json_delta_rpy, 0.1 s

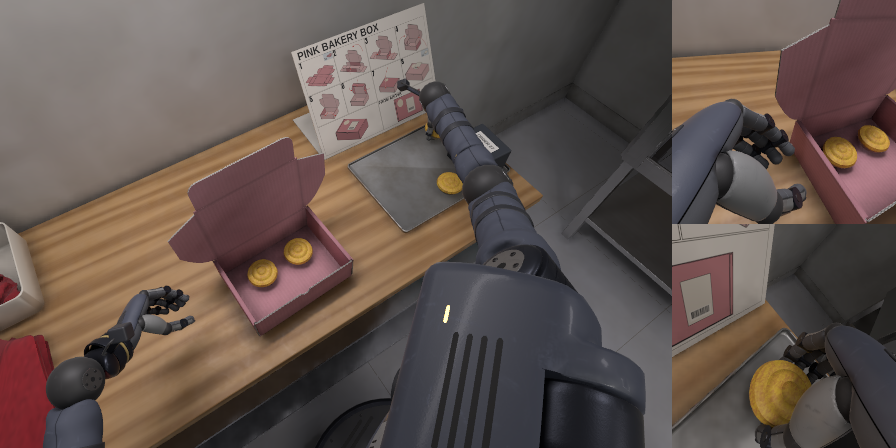R 442 -799 834, -1 0 -100, -3 -100 0, 58, tips 15 10 125, 21 83 126, 4 83 125, -12 78 122, -27 80 109. L 544 37 965, -31 -63 -71, -90 45 0, 29, tips 15 -25 124, 21 -69 125, 4 -69 125, -12 -69 122, -27 -71 110. Base. Camera 136 95 1728, 32 -43 -84, -80 -60 0

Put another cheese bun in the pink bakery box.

{"right": {"position": {"x": 0.1, "y": 3.3, "z": 19.4}, "rotation": {"roll": 0.0, "pitch": 0.0, "yaw": 2.0}, "grip": 0.59}, "left": {"grip": 0.31}}
